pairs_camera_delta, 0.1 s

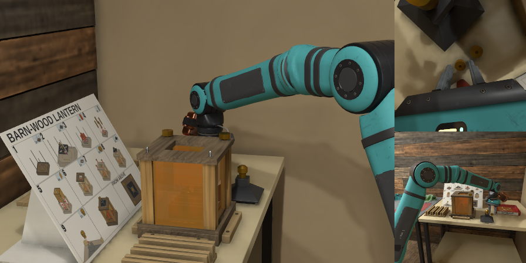R 35 130 1505, 2 97 25, -70 19 -69, 38. Camera 518, -2 -97 -24

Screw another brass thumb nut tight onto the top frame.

position x=+0 y=+9 z=+2
